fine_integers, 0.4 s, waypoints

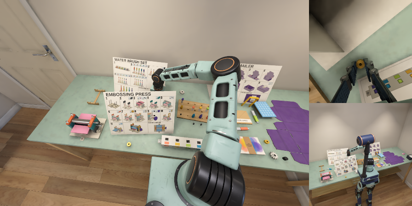R 535 176 25, 1 1 -100, 28 96 1, 24. Base. Head 6 53. Camera -6 143 755, 60 6 -80, 11 -99 0
53455,17628,2485,4443,31051,107,2397,0,0,0,1059,9263

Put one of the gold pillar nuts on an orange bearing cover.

53425,17675,8662,4438,31048,106,1417,0,8,0,1056,9262
